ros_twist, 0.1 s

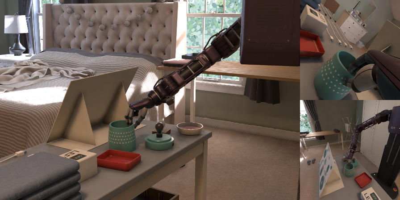R 533 -178 88, 25 17 -95, 80 52 30, 0, tips 12 34 104, 20 46 105, 6 48 105, -9 36 47, -18 35 43. Base. Camera -31 1165 516, 34 -91 -22, -94 -35 -1

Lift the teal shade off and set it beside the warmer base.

twist: {linear: {x: 0.000, y: 0.000, z: 0.000}, angular: {x: 0.00, y: 0.00, z: 0.00}}
gripper: {position: 0.000}
thumb: {thumb_x: -0.039, thumb_y: -0.090, thumb_z: 0.040}
index: {index_x: 0.010, index_y: 0.040, index_z: 0.020}
middle: {middle_x: 0.000, middle_y: 0.060, middle_z: 0.030}
ring: {ring_x: 0.000, ring_y: 0.000, ring_z: 0.000}
little: {little_x: 0.000, little_y: 0.000, little_z: 0.000}
cmd_vel: {linear: {x: 0.000, y: 0.000}, angular: {z: 0.00}}
